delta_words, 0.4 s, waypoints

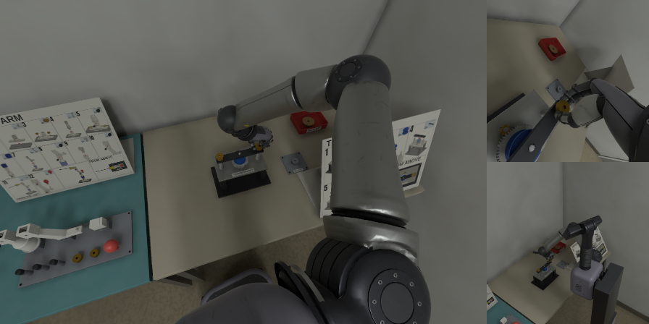R 52 574 431, 0 100 0, 92 0 38, 17, tips 12 23 104, 20 52 105, 5 54 105, -9 34 51. Base. Head -24 57. Camera 744, 0 84 54, 100 0 0

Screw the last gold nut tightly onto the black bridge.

R right 0 cw 62 close 15t503522493i499493498m500490496r500501498 B500500500 E500499
